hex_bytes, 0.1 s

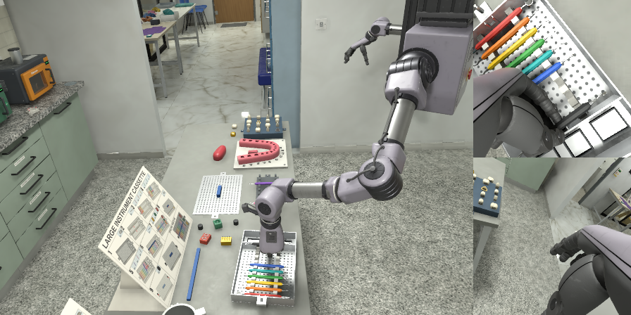R 610 614 2020, 0 100 0, -81 0 58, 96, tips 15 -12 123, 26 105 124, 5 106 125, -16 106 122, -40 102 103. L 39 899 950, 9 76 65, 11 -66 75, 6, tips 15 -36 124, 21 -57 125, 5 -56 125, -12 -43 56, -28 -40 51. Base. Camera 946, -4 50 87, 100 8 0

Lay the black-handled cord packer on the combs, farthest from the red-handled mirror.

8008008008008008000008008008008008008008008008008008008008008008008017D281B7F27C881BFFF800800800800800800800800800800800800800800800800800800
